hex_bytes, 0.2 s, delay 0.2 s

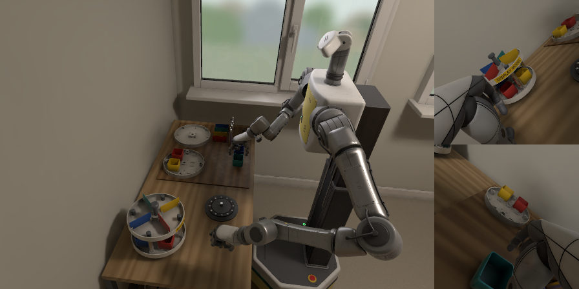R 147 1046 1325, 0 100 0, -99 0 12, 53, tips 11 4 134, 16 99 135, 7 47 80, -11 44 71. L 36 978 669, -20 98 8, 90 21 -38, 12, tips 16 -31 122, 18 -72 124, 7 -47 80, -11 -43 71. Base. Camera 1129, 1 59 80, 100 -2 0

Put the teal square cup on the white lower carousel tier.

7FF7FF85A8008008007EE7FF8158008007DE800800800800800800800800800800800800800E2E800800800800800800800800800800800800800800800
